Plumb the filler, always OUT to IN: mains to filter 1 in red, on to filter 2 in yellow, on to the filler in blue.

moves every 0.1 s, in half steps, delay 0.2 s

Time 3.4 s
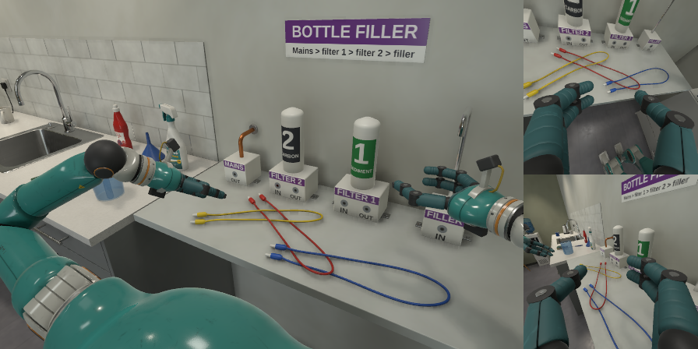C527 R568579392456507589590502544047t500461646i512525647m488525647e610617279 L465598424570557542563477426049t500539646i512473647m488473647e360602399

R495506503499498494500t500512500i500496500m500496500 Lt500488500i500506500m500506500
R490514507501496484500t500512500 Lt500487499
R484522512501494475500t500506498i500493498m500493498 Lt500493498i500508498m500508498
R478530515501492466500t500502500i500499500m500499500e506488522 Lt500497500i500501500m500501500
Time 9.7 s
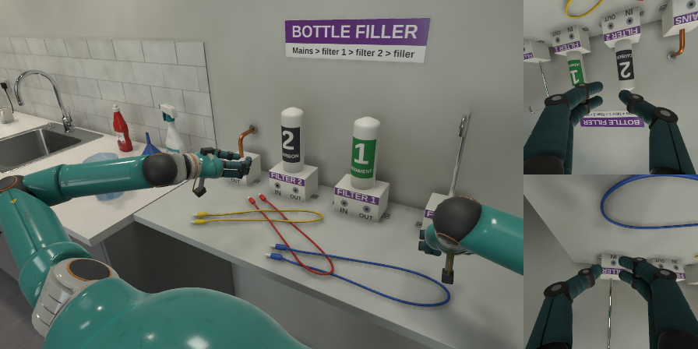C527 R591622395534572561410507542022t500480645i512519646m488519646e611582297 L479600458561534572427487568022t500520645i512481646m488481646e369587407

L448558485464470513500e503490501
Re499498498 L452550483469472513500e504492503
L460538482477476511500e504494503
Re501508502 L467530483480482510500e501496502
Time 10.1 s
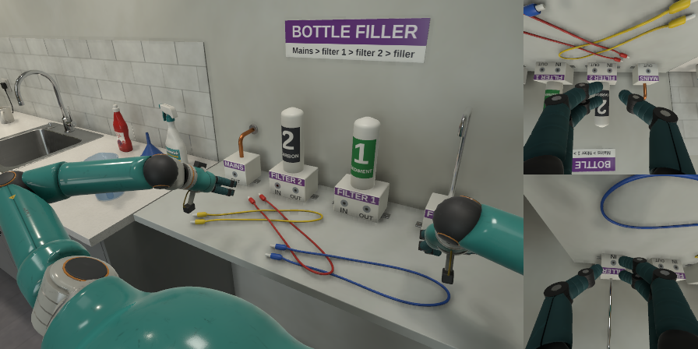C527 R591622395534572561410507542022t500480645i512519646m488519646e611581297 L465616455536562569412497548022t500520645i512481646m488481646e370584407

L473516486486486507500e502494499
L482516491491492504500e502498499
L491506495497496504500
hold
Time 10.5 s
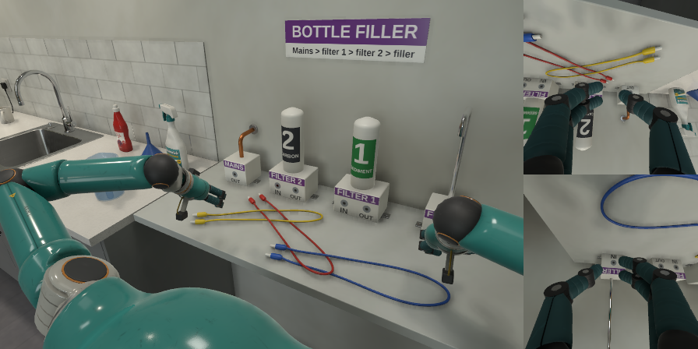C527 R591622395534572561410507542022t500480645i512519646m488519646e611582297 L459622452525571565408497539022t500520645i512481646m488481646e370584407

L502502499498500501500
hold
hold
B501501499
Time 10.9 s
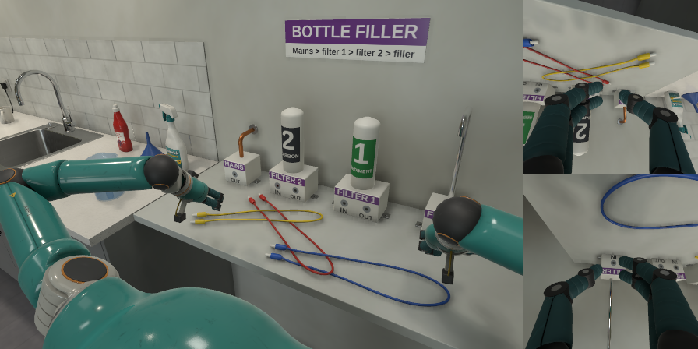C527 R591622395534572561410507542022t500480645i512519646m488519646e611582297 L459622452525572565408497539022t500520645i512481646m488481646e370583407

R500500500 B504505497
B510510494
B516516491
B521522488
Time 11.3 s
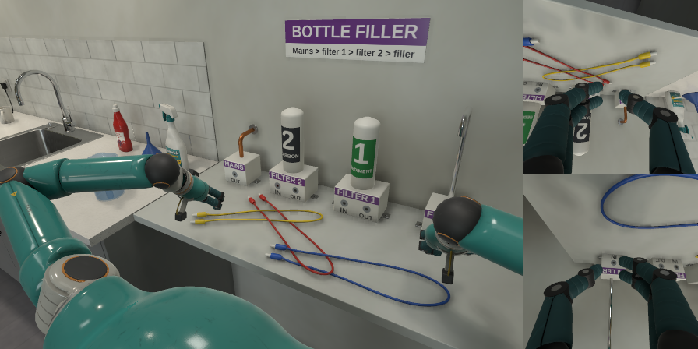C527 R591622396534572561410507543022t500480645i512519646m488519646e610582298 L459621454525572565408496539022t500520645i512481646m488481646e370583411

B525527485
B528530483
B531533481
B533534480
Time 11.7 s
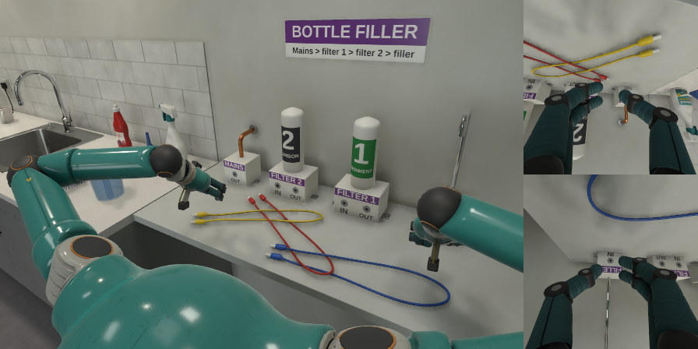C527 R588622405537572559412507547022t500480645i512519646m488519646e604582306 L459622469528572564410497543022t500520645i512481646m488481646e368584429

B534535480
B534535480
B532534480
B530532481
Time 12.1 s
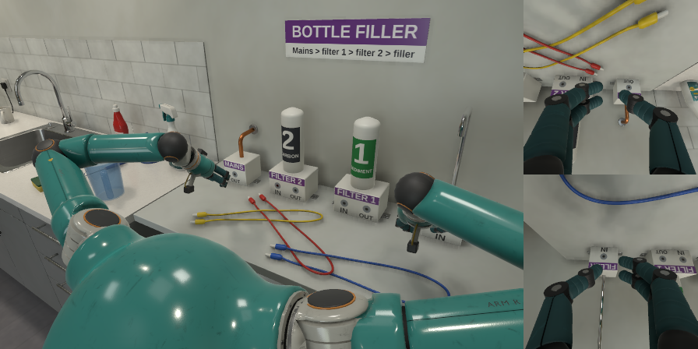C527 R586622417540572557415507552022t500480645i512519646m488519646e595582318 L461622489532572562413497549022t500520645i512481646m488481646e368584454

B528529483
B525525486
B520521488
B515516491
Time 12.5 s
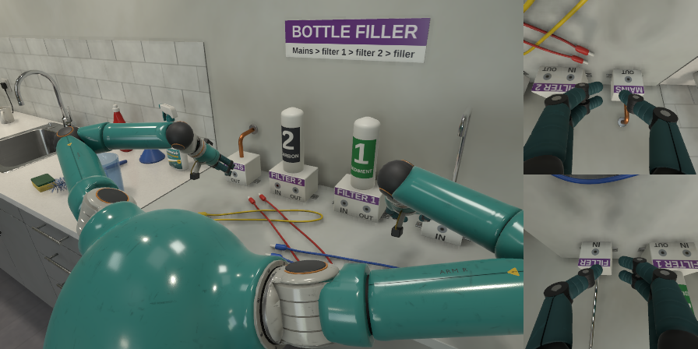C527 R584622428543572554418507556022t500480645i512519646m488519646e589582328 L463622506535572560415497553022t500520645i512481646m488481646e369584476

B509510494
hold
hold
hold
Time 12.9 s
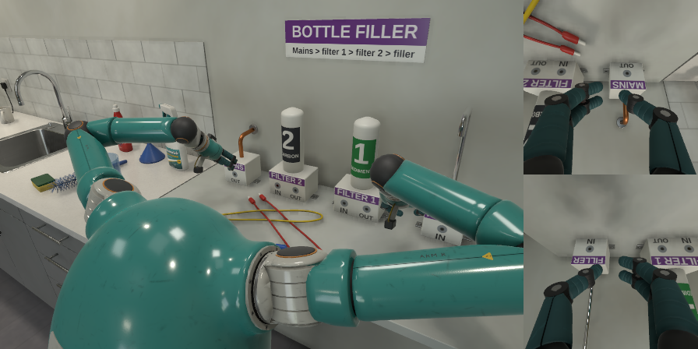C527 R584622432544572553419507558022t500480645i512519646m488519646e586582331 L464622512536572559416497555022t500520645i512481646m488481646e369584484

hold
hold
L507506500494492495500
L514512495486482488500
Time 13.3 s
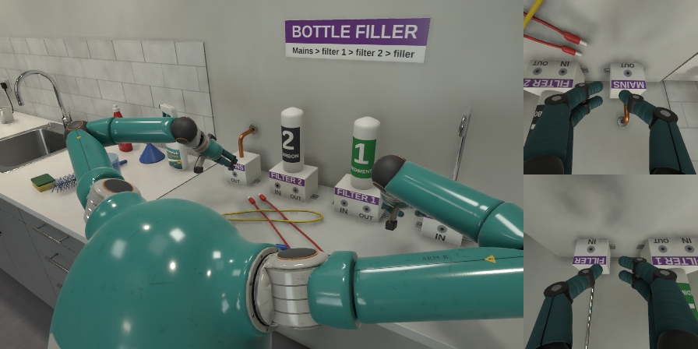C527 R584622431544572554419507558022t500480645i512519646m488519646e586582331 L464622511536572559416497555022t500520645i512481646m488481646e369584483

L524518492475472483500
L530524493466462481500
L534528492460456482500
L533528491458454486500
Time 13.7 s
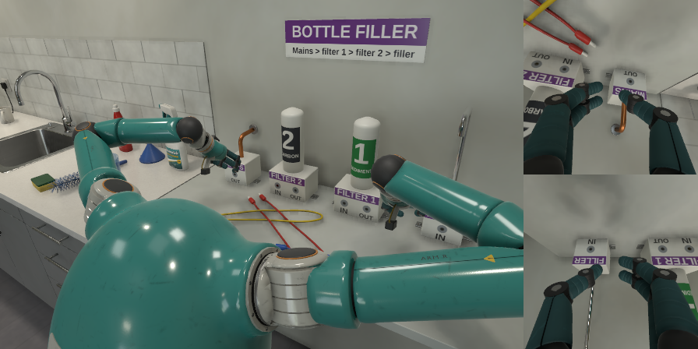C527 R584622431544572554419507558022t500480645i512519646m488519646e586582331 L469626510533578553408514536022t500520645i512481646m488481646e376587488

L533526491455454493500
L532524493454456499500
L531522495453458507500
L526520495453460514500
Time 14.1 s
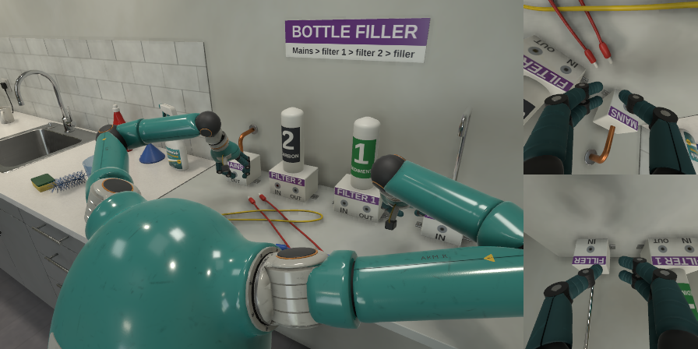C527 R584622431544572554419507558022t500480645i512519646m488519646e586582331 L476632508523591534403525497022t500520645i512481646m488481646e389592494

L525518497455462520500
L523522498460464520500e573506511
L518530497473474515500
L509536498488488507500
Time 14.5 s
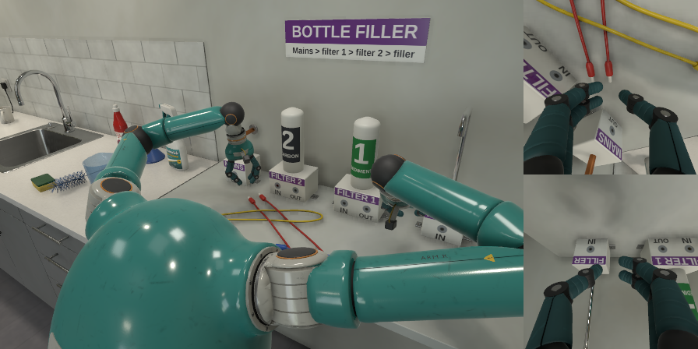C527 R584622431544572554419507558022t500480645i512519646m488519646e586582331 L481637506502600503408503461022t500520645i512481646m488481646e406594498

L502526499495496504500
hold
L500500500
hold
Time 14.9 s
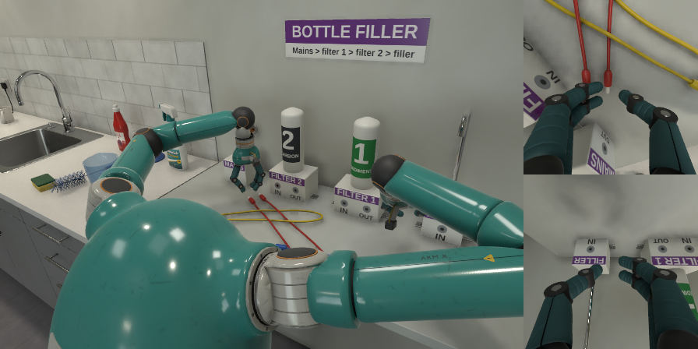C527 R584622431544572554419507558022t500480645i512519646m488519646e586582331 L482641505500600500409499458022t500520645i512481646m488481646e409597498

L500502500
L506512495500498500500
L513526491500494500500
L514540489500494500500
L511546492500496500500
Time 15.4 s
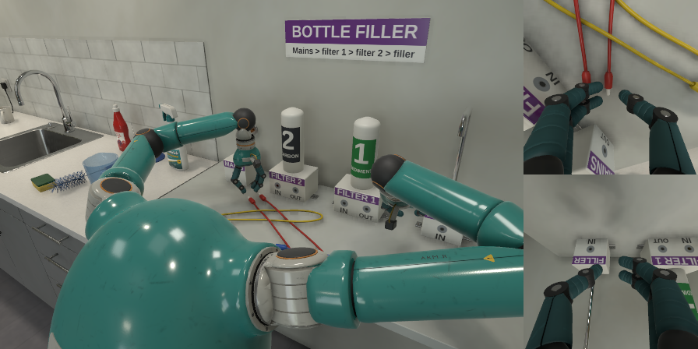C527 R584622431544572554419507558022t500480645i512519646m488519646e586582331 L483644505500600500410499456022t500520645i512481646m488481646e410598498

L505540494
L502524499t500497500i500503500m500503500
L500514500t500496500i500504500m500504500
L500508500t500496500i500504500m500504500
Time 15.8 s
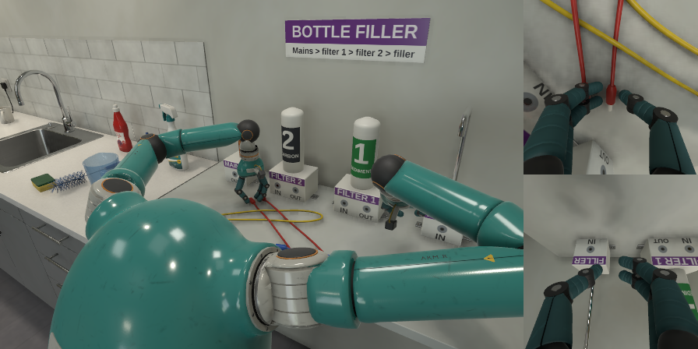C527 R584622431544572554419507558022t500480645i512519646m488519646e586582331 L485652503499600500411499454021t500520645i512481646m488481646e411602498

Lt500496500i500504500m500504500
Lt500496500i500504500m500504500
Lt500501500i500504500m500501500
Lt500501500i500504500m500499500
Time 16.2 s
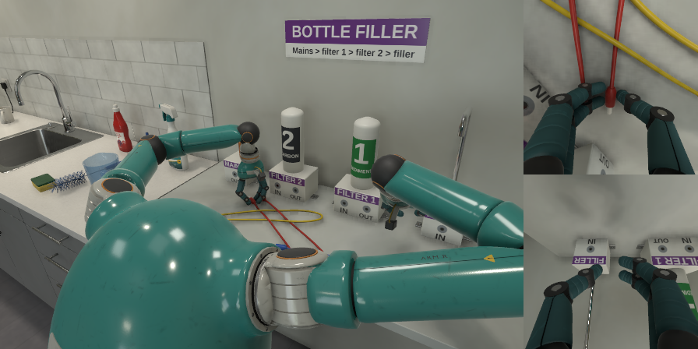C527 R584622431544572554419507558022t500480645i512519646m488519646e586582331 L485653503500600500411500454013t500516645i512486646m488485646e411602498

Lt500499500i500499500m500501500
Lt500485494i500508496m500510496
Lt500472486i500518491m500521491
Lt500465478i500527486m500528486
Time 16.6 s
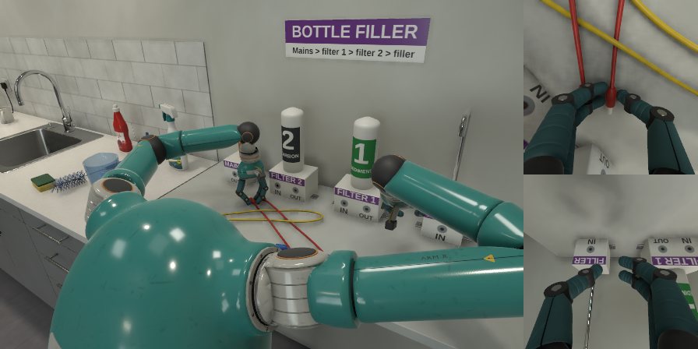C527 R584622431544572554419507558022t500480645i512519646m488519646e586582331 L485653503500600500411500454011t500515645i512488646m488486646e411602498

L500502500t500468479
Lt500468479
L500498500
L500478500
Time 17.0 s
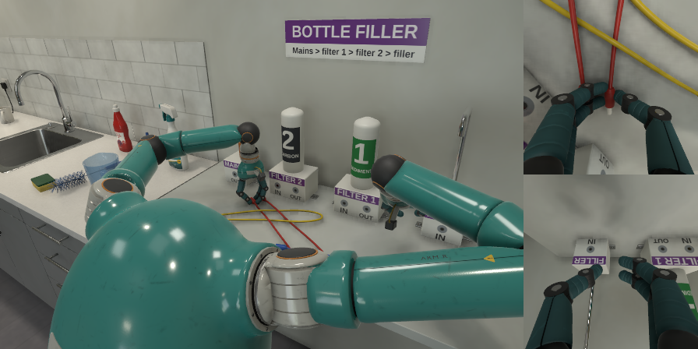C527 R584622431544572554419507558022t500480645i512519646m488519646e586582331 L485653503500600500411500454008t500512644i512488646m488486646e411602498

L497454502503502498500
L486442508514514489500
L472446516527528480500
L464456522536536478500
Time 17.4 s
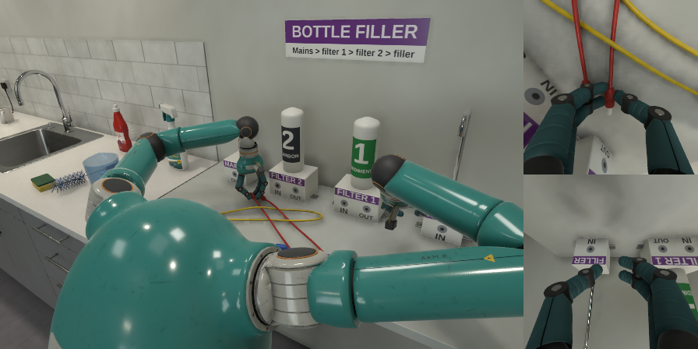C527 R584622431544572554419507558022t500480645i512519646m488519646e586582331 L484645504503600504409504458007t500512644i512488646m488486646e408599498

L461468524539538479500
L459476525539540482500
L455480530534544482500e398478463
L455488536521548487500e405476458
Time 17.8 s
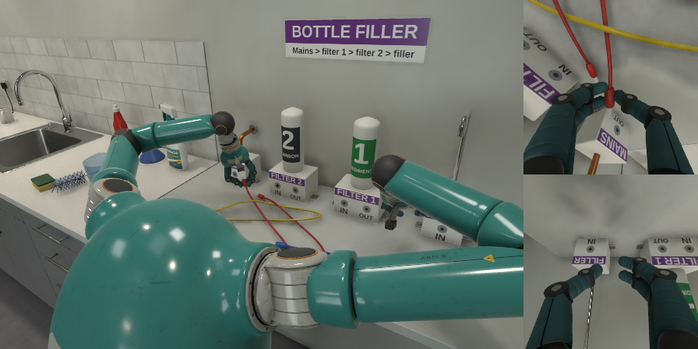C527 R584622431544572554419507558022t500480645i512519646m488519646e586582331 L475637511526592530404529494007t500512644i512488646m488486646e388595494

L452496540506550491500e418476456
L458504541491550494500e443486467
L462510540479546495500e474502485
L468518538471544494500
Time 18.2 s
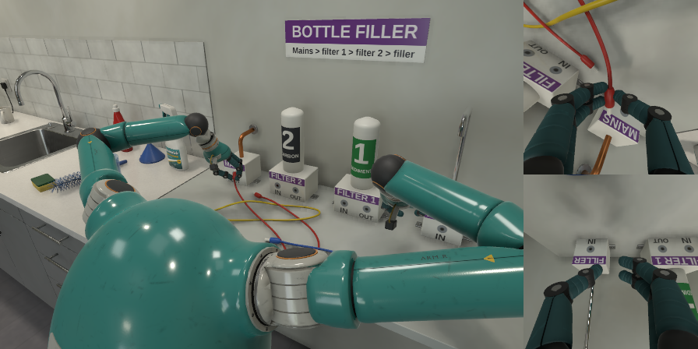C527 R584621431544572554419507558022t500480645i512519646m488519646e586582331 L467636518540589522410535525007t500511644i512488646m488486646e371590486

L472516536468544494500
L473518535468544491500
L477520532470540490500
L487530529478528491500
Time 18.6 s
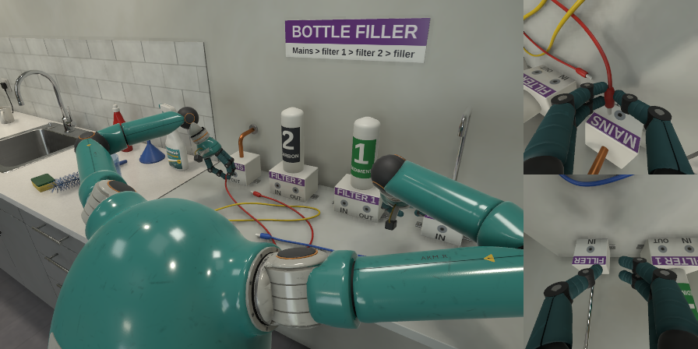C527 R584622431544572554419507558022t500480645i512519646m488519646e586582331 L461639525546588488423547543007t500511644i512488646m488486646e373596488

L499534526489516496500
L501524514496506498500
L501508504500502500500
hold
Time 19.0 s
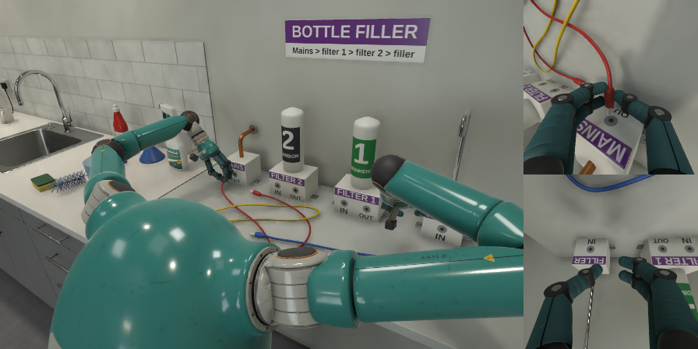C527 R584622431544572554419507558022t500480645i512519646m488519646e586582331 L459645530548583472432555548007t500511644i512488646m488486646e380602492

hold
L506500511
L510500520500502500500
L513502521
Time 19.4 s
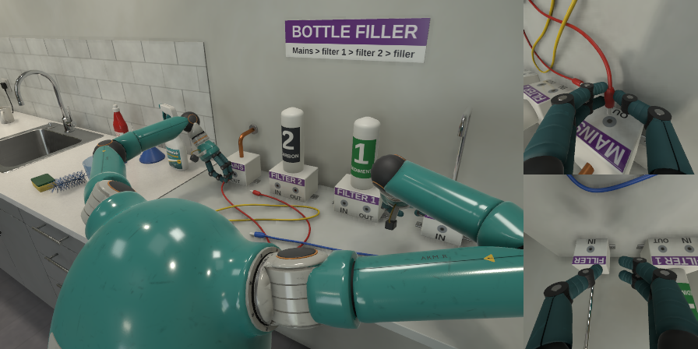C527 R584622431544572554419507558022t500480645i512519646m488519646e586582331 L460645530547584472432555548007t500511644i512488646m488486646e381602492

L510502517
L510500517
L510500517
L511498519
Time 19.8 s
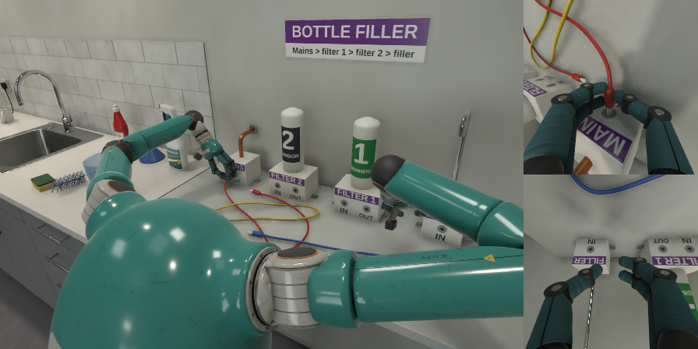C527 R584622431544572554419507558022t500480645i512519646m488519646e586582331 L462645534547583471432555548007t500511644i512488646m488486646e387604494

L515498524
L516500528
L518500531503498498500
L516500525
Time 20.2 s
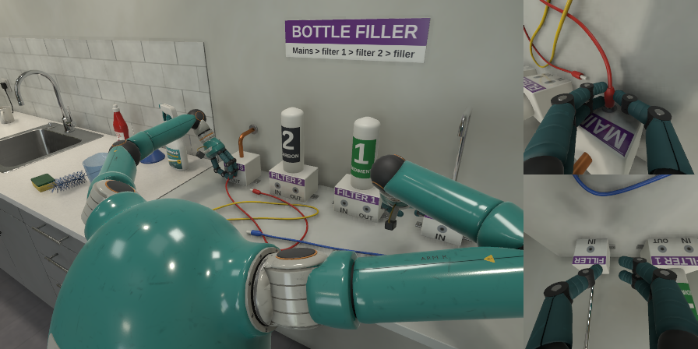C527 R584621431544572554419507558022t500480645i512519646m488519646e586582331 L464645537546583470432555549008t500511644i512487646m488486646e392604495

hold
L509500516
L502500506
L500500500e478490494
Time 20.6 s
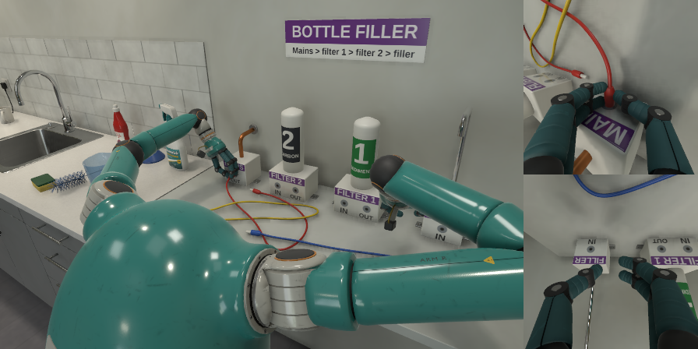C527 R583621431544572554419507558022t500480645i512519646m488519646e586582331 L464645537546584470433555549008t500511644i512487646m488486646e393605495

L498500497
L499500496
hold
hold
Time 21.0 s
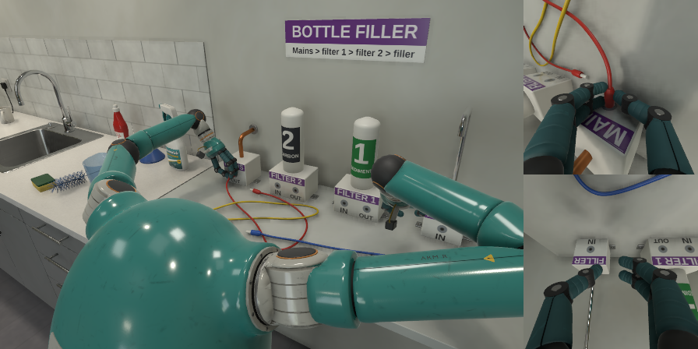C527 R584622431544572554419507558022t500480645i512519646m488519646e586582331 L464645537547583472432555549007t500511644i512488646m488486646e389603495

L500500500t500470480
Lt500478487i500519490m500520490
L500500500t500495497i500505497m500506497
Lt500508501i500494500m500496500
Lt500509502i500493501m500494501
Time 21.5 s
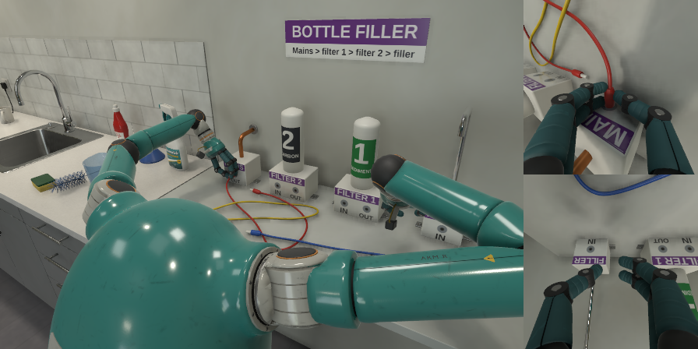C527 R584622431544572554419507558022t500480645i512519646m488519646e586582331 L464645537547583472432555549009t500512644i512487646m488486646e389603495

L497496500t500509502i500493501
L486480498t500505501
L474460495501498502500t500501500i500499500m500499500
L474452482509482508500
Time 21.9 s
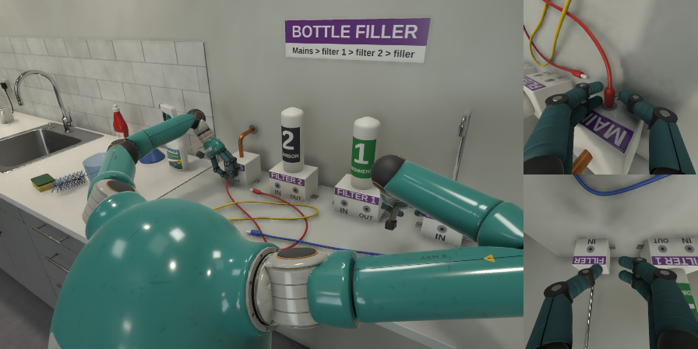C527 R584622431544572554419507558022t500480645i512519646m488519646e586582331 L462643536547584472432555549024t500522645i512480647m488480647e388603495

L486454468517466513500
L501466457523452515500
L513480453527446513500
L521488455526444508500
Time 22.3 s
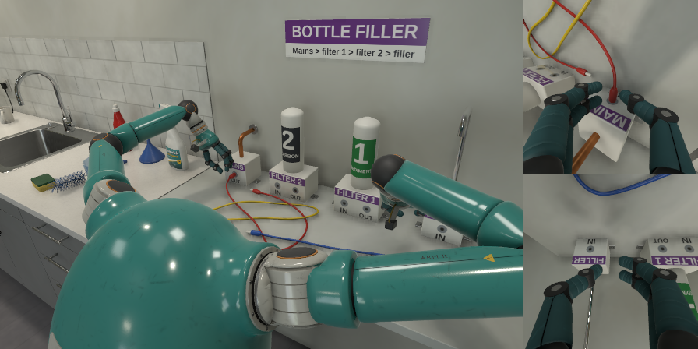C527 R584622431544572554419507558022t500480645i512519646m488519646e586582331 L459635531544589492418544537024t500521645i512480647m488480647e376594489

L525490457524442505500
L530492460514440502500
L536496468504436502500
L547500480491436504500e570508538
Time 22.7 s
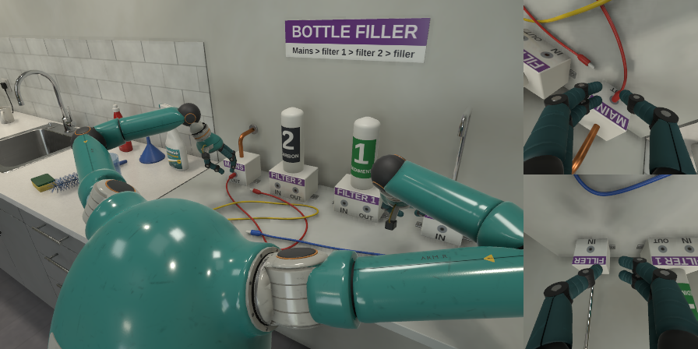C527 R584622431544572554419507558022t500480645i512519646m488519646e586582331 L465632522535590527407536501024t500521645i512480647m488480647e372589486

L554506490478436507500e595512544
L557510503467438509500e608516542
L557516510459442512500e618516535
L558514512459444515500e622510524
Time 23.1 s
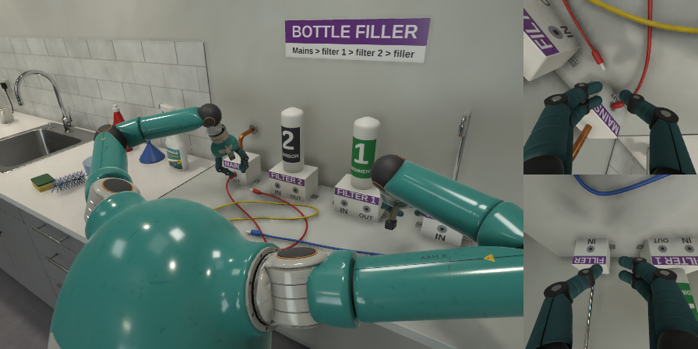C527 R584622431544572553419507558022t500480645i512519646m488519646e587582331 L474634520519595525413528459024t500521645i512480647m488480647e390592495

L556516511461448518500
L538530507473464515500
L521538505487480509500
L505526504495490504500
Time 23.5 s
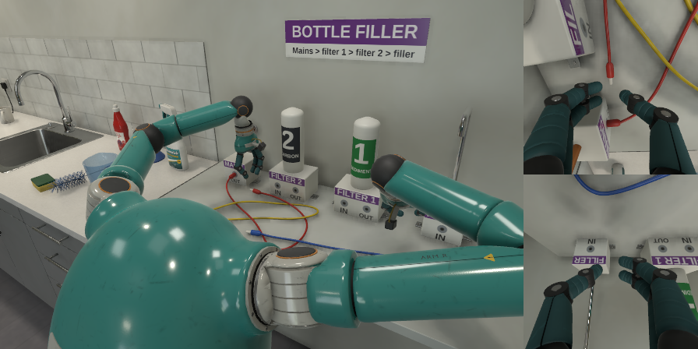C527 R584622431544572554419507558022t500480645i512519646m488519646e586582331 L485638522502600502432502426024t500521645i512480647m488480647e414594498

hold
hold
hold
L508512494500498500500
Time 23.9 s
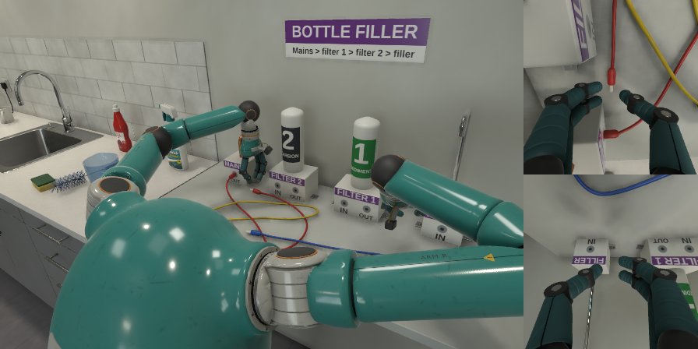C527 R584622431544572554419507558022t500480645i512519646m488519646e586582331 L486641522500600499436500423024t500521645i512480647m488480647e416596498

L516526488500494500500
L518540487500494500500
L513546491502496499500
L505538494
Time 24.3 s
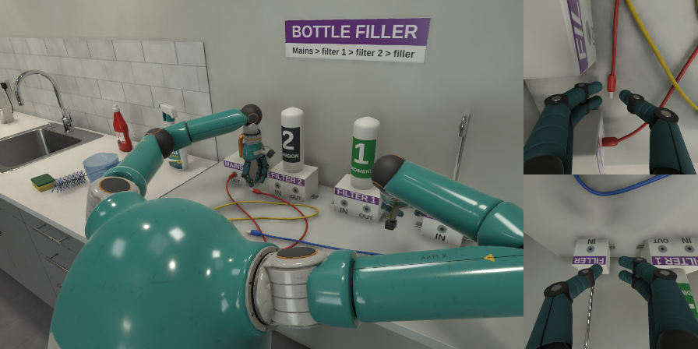C527 R584622431544572554419507558022t500480645i512519646m488519646e586582331 L488646520500600499438500421024t500521645i512480647m488480647e417598498

L500526497500498500500t500496500i500504500m500505500
L500512500i500505500
L500508500t500496500i500505500m500505500
L500504500t500496500i500505500m500506500
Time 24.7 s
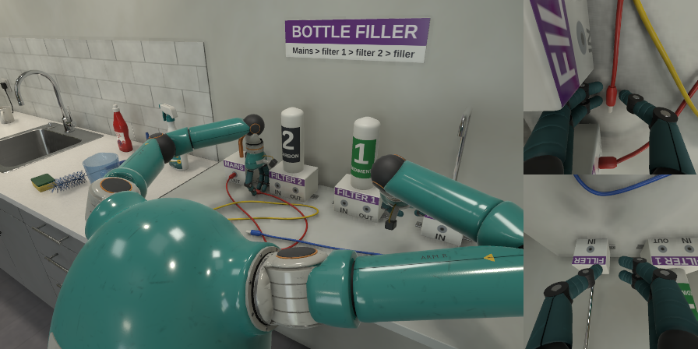C527 R584622431544572554419507558022t500480645i512519646m488519646e586582331 L489652519500600500439500420018t500518645i512483647m488483647e417601498

Lt500496500i500505500m500505500
L500504500t500501500i500505500m500501500
Lt500501500i500505500
Lt500492497i500505498m500506498
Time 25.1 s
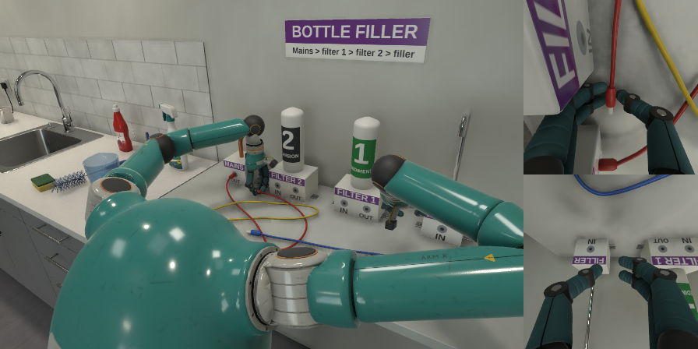C527 R584622431544572554419507558022t500480645i512519646m488519646e586582331 L489652519500600500439500420012t500516646i512488647m488486647e417601498

Lt500478490i500514493m500516493
Lt500467480i500523487m500526487
Lt500465478i500526485m500528485
hold
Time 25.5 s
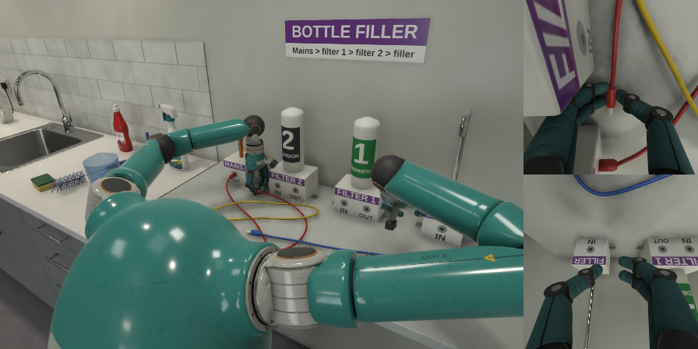C527 R584622431544572554419507558022t500480645i512519646m488519646e586582331 L489653519500600500439500420008t500514645i512490646m488488646e417602498

Lt500467479
L500498500
L500478500
L501454494503502498500
L503442470514512485500e461470501
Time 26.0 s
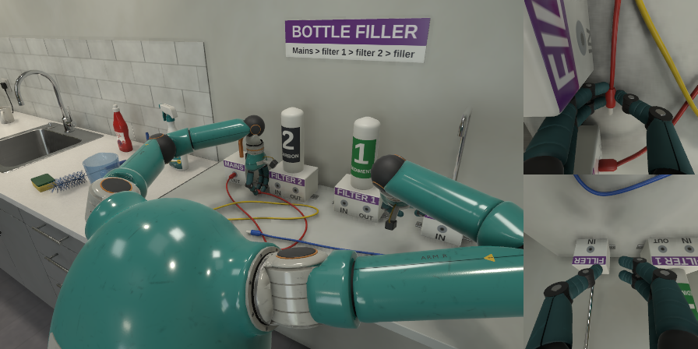C527 R584622431544572554419507558022t500480645i512519646m488519646e586582331 L489651519500600500439500420007t500513644i512490646m488488646e418601498

L503448440527522473500
L503460423535526467500
L507470418538528464500
L509478418539528466500
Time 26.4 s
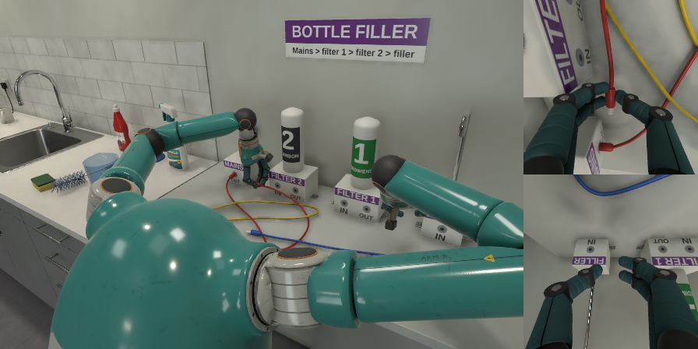C527 R584622431544572554419507558022t500480645i512519646m488519646e586582331 L490639507522596519431529434007t500513644i512490646m488488646e406596498

L513480416542530469500
L520482413543534474500
L530484413542536479500
L545486417539540486500
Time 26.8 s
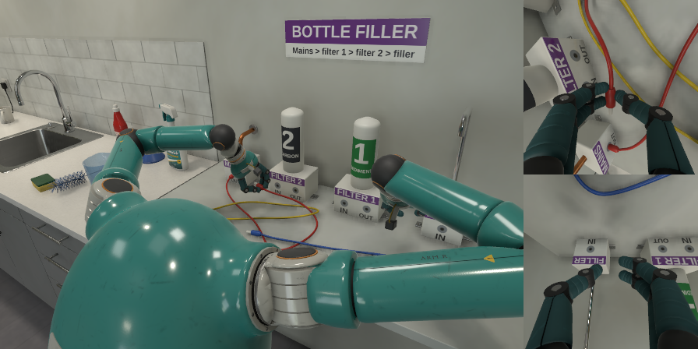C527 R584622431544572554419507558022t500480645i512519646m488519646e586582331 L493635492545581537429558460007t500513644i512490646m488488646e397596497

L561490425535544494500e566508509
L574496435528546504500
L581500448519546513500
L585506460510548517500
